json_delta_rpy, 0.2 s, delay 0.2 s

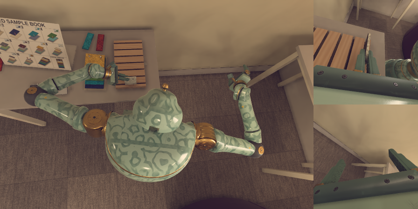R 478 -488 204, 82 -21 -53, 46 -30 84, 110. L 389 174 115, 16 -81 -57, -98 -21 1, 6. Base. Camera -33 41 1102, 27 -7 -96, 11 -99 10

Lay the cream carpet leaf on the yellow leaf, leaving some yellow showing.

{"left": {"position": {"x": 1.9, "y": 17.6, "z": 26.3}, "rotation": {"roll": -3.3, "pitch": 3.2, "yaw": 3.0}, "grip": 0.00}}
